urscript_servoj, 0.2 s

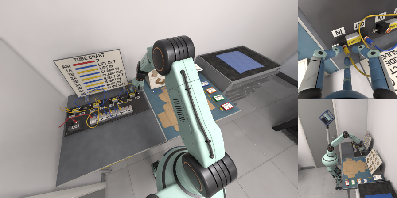R joints -3 42 89 24 33 -62, 613 95 83, 22 24 -94, 66 68 33, 28, tips 0 -21 147, 19 11 147, -19 11 147. Torso joints 315. Base. Head -20 53. Camera 38 185 709, 56 -21 -80, -34 -94 0
servoj([-0.0608, 0.7371, 1.5506, 0.4244, 0.5702, -1.0750])
rq_move(205)
set_thumb([0.000, -0.021, 0.147])
set_index([0.019, 0.011, 0.147])
set_middle([-0.019, 0.011, 0.147])
set_torso([0.315])
set_base([0.000, 0.000, 0.0000])
set_head([-0.3503, 0.9262])

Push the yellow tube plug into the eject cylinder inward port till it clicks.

servoj([-0.1002, 0.7729, 1.4462, 0.1920, 0.6936, -0.8397])
